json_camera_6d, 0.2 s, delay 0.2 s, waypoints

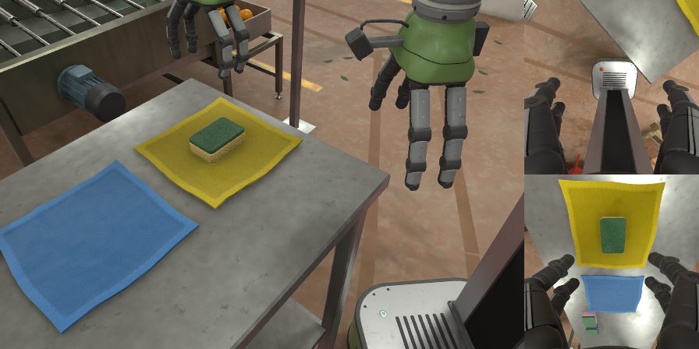R -92 -194 661, -6 78 62, 76 44 -48, 94, tips 18 -55 146, 18 55 146, -18 55 146, -18 -55 146. L 176 -48 481, 2 72 69, -7 -69 72, 126, tips 18 74 147, 18 -74 147, -18 -74 147, -18 74 147. Camera 1358, -2 -72 -69
{"right": {"position": [-0.092, -0.194, 0.661], "rotation": [0.643, -0.448, 0.621, 0.764, 0.436, -0.476], "gripper": 0.094, "thumb": [0.018, -0.055, 0.146], "index": [0.018, 0.055, 0.146], "middle": [-0.018, 0.055, 0.146], "ring": [-0.018, -0.055, 0.146]}, "left": {"position": [0.176, -0.048, 0.481], "rotation": [-0.997, 0.066, -0.033, -0.069, -0.691, 0.720], "gripper": 0.126, "thumb": [0.018, 0.074, 0.147], "index": [0.018, -0.074, 0.147], "middle": [-0.018, -0.074, 0.147], "ring": [-0.018, 0.074, 0.147]}}

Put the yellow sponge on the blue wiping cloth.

{"right": {"position": [-0.092, -0.182, 0.673], "rotation": [0.648, -0.447, 0.617, 0.760, 0.435, -0.483], "gripper": 0.094, "thumb": [0.018, -0.056, 0.147], "index": [0.018, 0.054, 0.147], "middle": [-0.018, 0.054, 0.147], "ring": [-0.018, -0.054, 0.147]}, "left": {"position": [0.175, -0.036, 0.493], "rotation": [-0.997, 0.065, -0.033, -0.069, -0.691, 0.720], "gripper": 0.126, "thumb": [0.018, 0.074, 0.147], "index": [0.018, -0.074, 0.147], "middle": [-0.018, -0.074, 0.147], "ring": [-0.018, 0.074, 0.147]}}
